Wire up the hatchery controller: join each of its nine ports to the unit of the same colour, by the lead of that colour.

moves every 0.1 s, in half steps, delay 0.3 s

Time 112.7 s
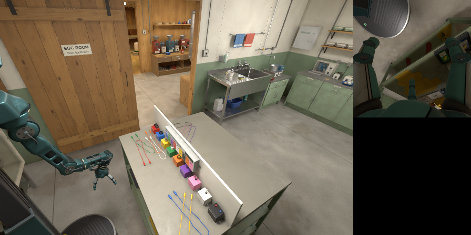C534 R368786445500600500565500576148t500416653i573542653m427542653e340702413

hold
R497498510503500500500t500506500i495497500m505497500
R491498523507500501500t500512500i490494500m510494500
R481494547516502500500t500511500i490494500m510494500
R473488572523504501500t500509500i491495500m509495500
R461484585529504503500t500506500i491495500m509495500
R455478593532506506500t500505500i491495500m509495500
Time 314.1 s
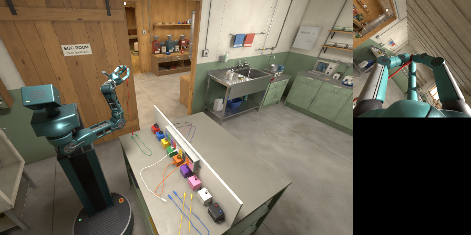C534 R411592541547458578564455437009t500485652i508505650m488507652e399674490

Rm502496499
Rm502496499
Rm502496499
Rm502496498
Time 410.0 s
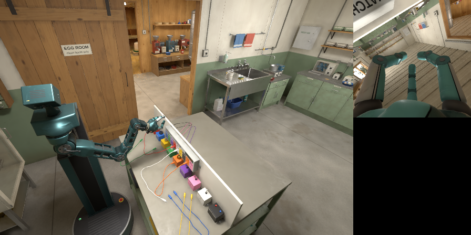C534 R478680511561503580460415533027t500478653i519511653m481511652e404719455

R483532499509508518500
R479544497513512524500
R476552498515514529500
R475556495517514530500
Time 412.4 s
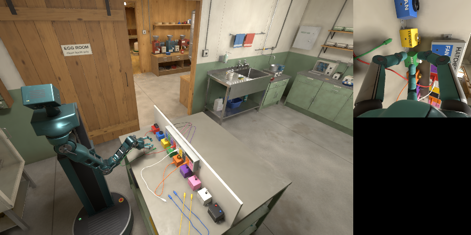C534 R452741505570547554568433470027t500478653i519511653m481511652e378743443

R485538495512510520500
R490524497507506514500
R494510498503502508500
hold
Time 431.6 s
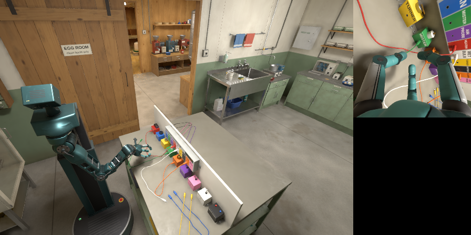C534 R448744489569556546572458444029t500478653i520511652m480512652e373746436

R441514591500468500500
R441514591500468500500
R439514593500468500500
R439514593502468501500
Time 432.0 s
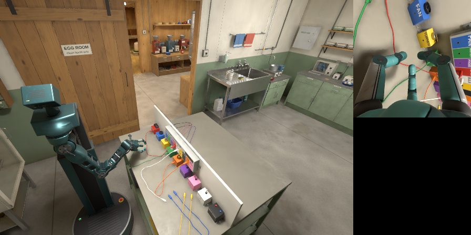C534 R436746505558557558581459459029t500478653i520511652m480512652e371746440

R441512591502468501500
R442512590500470500500
R443514585500472500500
R452512572500476500500
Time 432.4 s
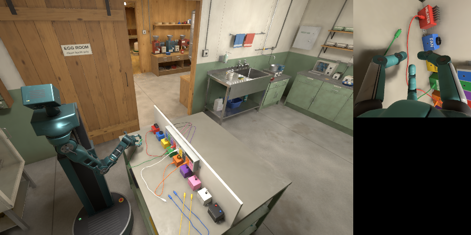C534 R421749528541557571589459481029t500478653i520511652m480512652e371744448

R463508555500480500500
R480504530
R495500509502496501500
hold
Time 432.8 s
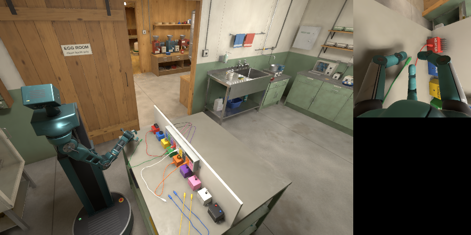C534 R409752545528558577591459498029t500478653i520511652m480512652e371741456

hold
hold
hold
B504500500
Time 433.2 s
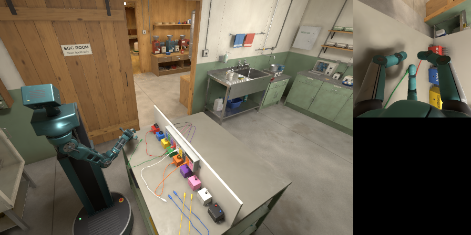C534 R408752547525557578591459501029t500478653i520511652m480512652e371741457

R498500499 B517500500
B533500500
B544500499
B547500499
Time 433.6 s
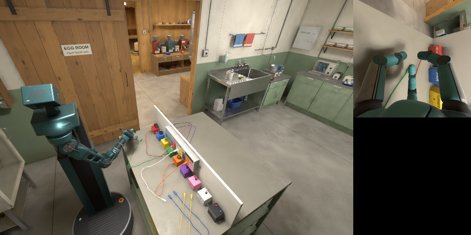C534 R408753546525558578591459501029t500478653i520511652m480512652e372741455

B540500499
B525500499
hold
hold
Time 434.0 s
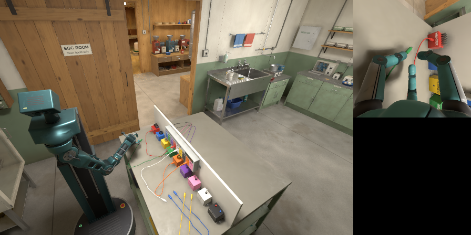C534 R418752528525557578591459501029t500478653i520511652m480512652e381741438

hold
hold
hold
R503498497
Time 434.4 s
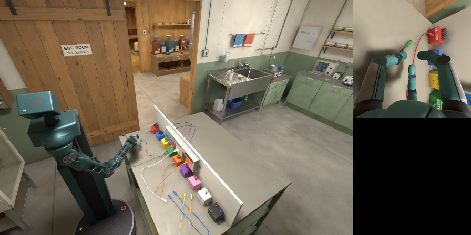C534 R418753528525558578591459501029t500478653i520511652m480512652e382741437

hold
hold
hold
hold
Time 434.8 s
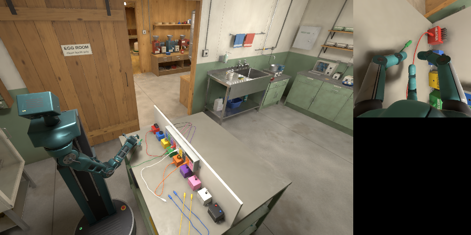C534 R419752527525557578591459501029t500478653i520511652m480512652e382741437

hold
hold
hold
hold
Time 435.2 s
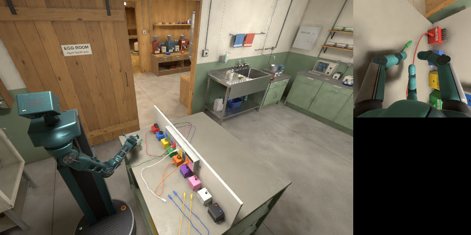C534 R419752527525557578591459501029t500478653i520511652m480512652e382741437

hold
R501506511
R505512525500502500500
R508520543500504500500
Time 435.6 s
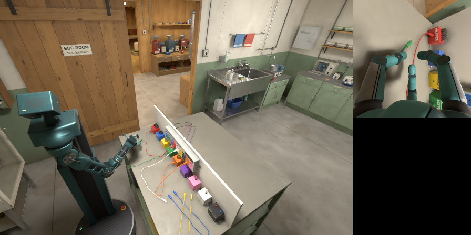C534 R419752527525557578591459501029t500478653i520511652m480512652e382741437

R510526556
R510530559500504500500
R510530553
R507528541
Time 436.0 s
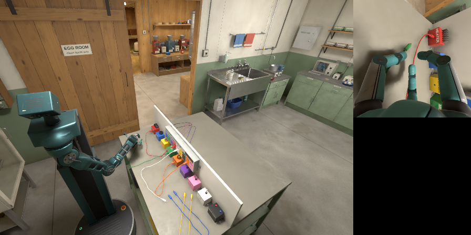C534 R420756535526557578591459499029t500478653i520511652m480512652e383738441

R504524527500502500500
R504518514
R502514507
R503512503
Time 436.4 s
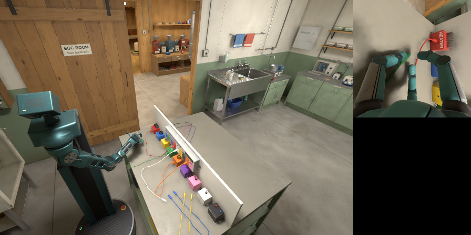C534 R422762544527558577591459498029t500478653i520511652m480512652e385735446

R500514500t500504500i498499500m502499500
R500510500t500509500i493496500m507496500
R498508499t500505500i490495500m510494500
R500508500t500506500i495497500m505497501
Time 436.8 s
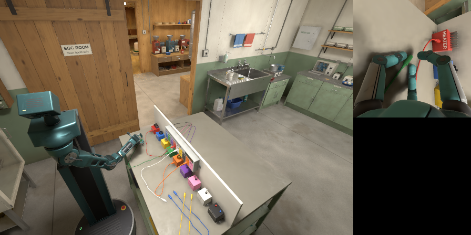C534 R422765546528557577591459497027t500479653i519511652m480511652e385734447

R500508500t500504500i495497500
Rt500503499i497498498m503498498
Rt500503498m504498497
R500506500i498499498
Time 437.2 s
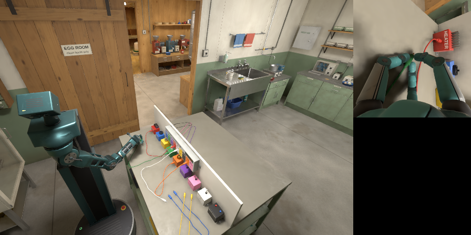C534 R422766546528557577591459497012t500486653i512507653m487508653e385734447

R500502500
hold
hold
hold
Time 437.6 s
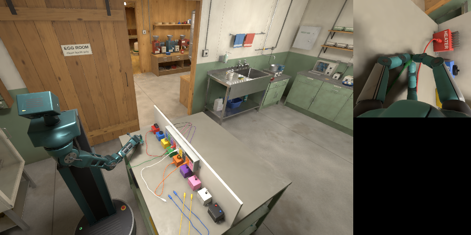C534 R422766546528557577591459497009t500486652i509505651m487508652e385734447

R501498498t500503498
R501496498i499500499
R500492500i500500499
R500490500t500503499i501501500m503498498
R500486500
R500482500
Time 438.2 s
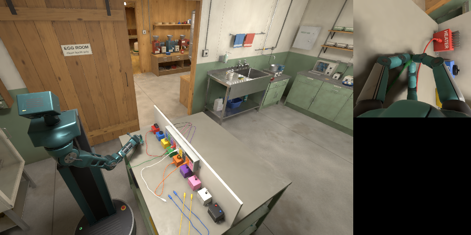C534 R422766546528558577591459497009t500486652i508505650m487508652e385734447

R500476500
R500468500
R501456498
R507448495500502500500
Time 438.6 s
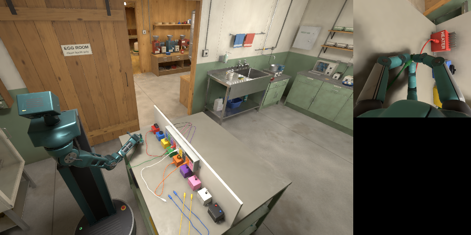C534 R422762545528558577591459497010t500486652i509505650m487508652e385734447

R522452487500510500500
R538460477500518500500
R558474463500526500500
R571486453500532500500
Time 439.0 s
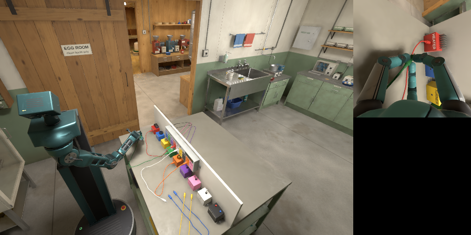C534 R424752544530558576591459495010t500486652i509505650m487508652e387733448

R579492447500536500500
R582494447500538500500
R584494448500540500500
R584494448500540500500
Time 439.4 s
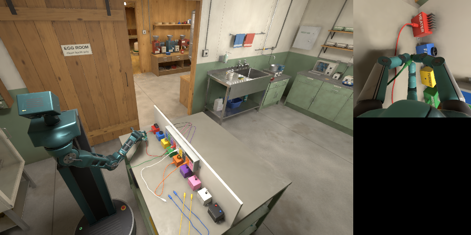C534 R437748536544558569589459478010t500486652i509505650m487508652e388733446

R584494448501538498500
R581494448500536497500
R567496455498530499500
R551496468500524500500
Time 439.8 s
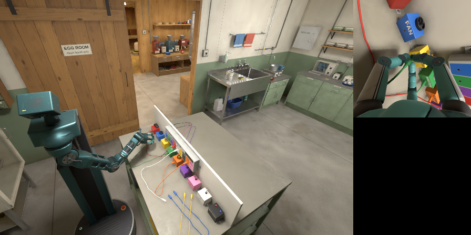C534 R458747524563557552577460451010t500486652i509505650m487508652e392733442

R528498482500514500500
hold
R500500500
hold
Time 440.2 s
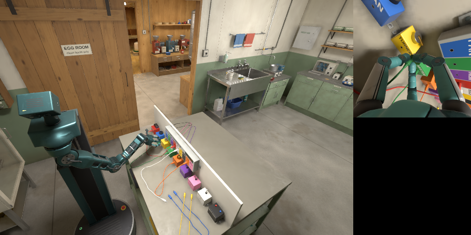C534 R469746516571558540568459438010t500486652i509505650m487508652e395732441

hold
R505500504
R513502509
R524504515
R530508517
R528510516
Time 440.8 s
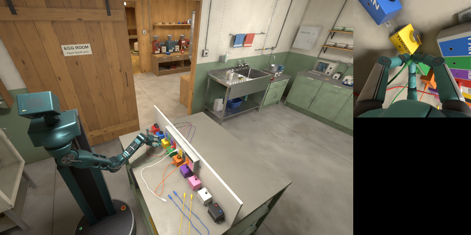C534 R470746517571558540567459438010t500486652i509505650m487508652e396731442

R522510514
R513508509
R507506504
R503508500
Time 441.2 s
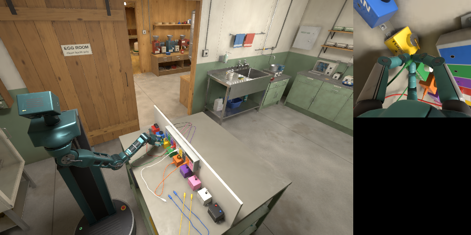C534 R476748520571558540567459438010t500486652i509505650m487508652e400727445

R500508500
R500510500
R499508502
hold
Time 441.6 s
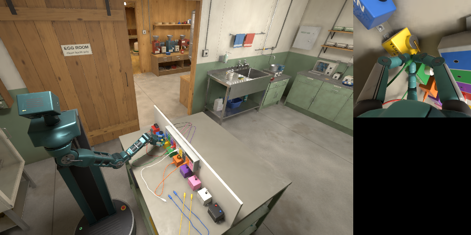C534 R478750521571557540567459438010t500486652i509505650m487508652e401727445

R498504499
hold
Rt500501499m503499499
R497506497t500501500m501500500
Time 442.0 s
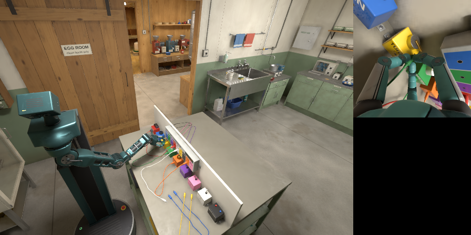C534 R478751521572557540567459438010t500487652i509505650m486508652e400727445

R495510496t500499500m499500500
R493512496t500498500i501501500m499501500
R493516496i502501500m498501500
R497512497t500499500
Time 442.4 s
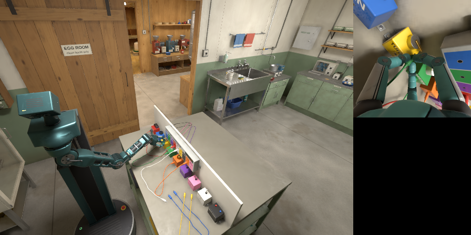C534 R477751521572557540567459438010t500487652i509505650m486508652e400727444

R497506497
Rm501500500
Ri497498499
R500502500i496498498
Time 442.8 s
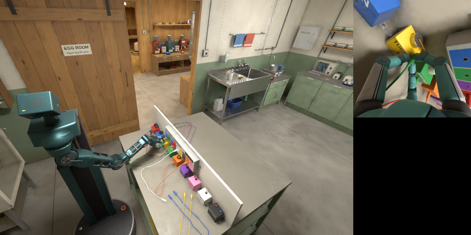C534 R476753520572557540567459438016t500485652i513508651m485509652e399728444

hold
R500502500i495497498
Ri495497498
Ri495497497
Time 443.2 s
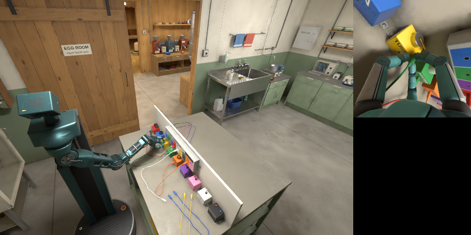C534 R476753520572557540567459438016t500485652i514508651m485509652e399729444

Rt500502501i501500501m501499501
R500502500t500504500i502501501m503498500
R500500500t500504500i502501501m504498500
Rt500505500m504497500
Rt500503499i496498499m504498498
R500496500t500508495i489493494m511494493
